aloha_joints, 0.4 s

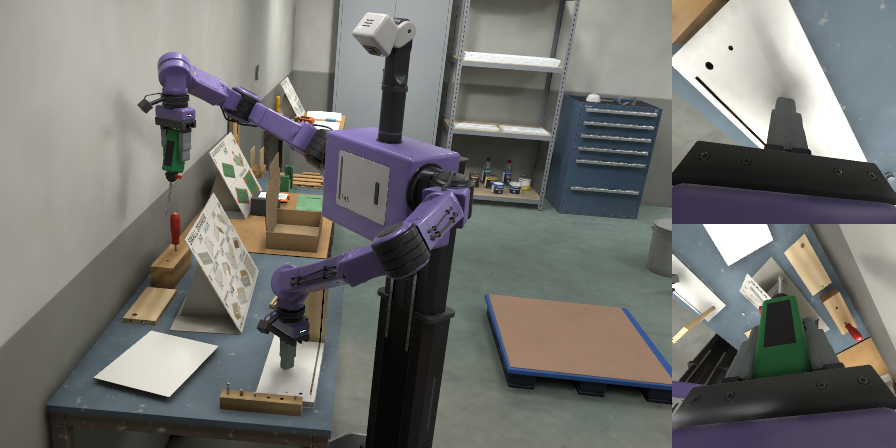R joints 127 61 78 94 56 140 -42, 479 -331 465, -1 1 -100, 38 -93 -1, 46. L joints 85 30 59 109 54 71 70, 388 87 44, 0 0 -100, 10 -100 0, 0. Torso joints 827. Base. Camera 1152 1204 878, -58 -74 -33, -80 60 7
[1.491, 0.526, 1.029, 1.905, 0.942, 1.236, 1.230, 0.00, 2.209, 1.067, 1.365, 1.641, 0.973, 2.451, -0.732, 0.49, 0.827, 0.000, 0.000, 0.000]

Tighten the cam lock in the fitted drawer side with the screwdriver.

[1.463, 0.512, 1.019, 1.874, 0.931, 1.213, 1.230, 0.00, 2.212, 1.067, 1.366, 1.641, 0.973, 2.453, -0.733, 0.38, 0.827, 0.000, 0.000, 0.000]
